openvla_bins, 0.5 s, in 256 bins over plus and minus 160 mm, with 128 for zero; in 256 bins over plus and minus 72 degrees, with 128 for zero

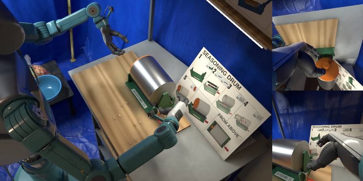R 144 55 1255, -23 -23 95, 85 -52 8, 78, tips 15 0 124, 21 94 125, 4 93 125. L -59 -217 1460, 86 50 -9, 33 -69 -64, 52, tips 13 -13 124, 21 -80 126, 4 -81 125. Base. Camera 1234, 1 -60 -80

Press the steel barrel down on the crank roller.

125 176 200 118 131 125 209 128 128 128 128 128 128 128 128 128 128 128 128 128 128 128 137 128 128 128 128 128 128 128 128 128 128 128 128
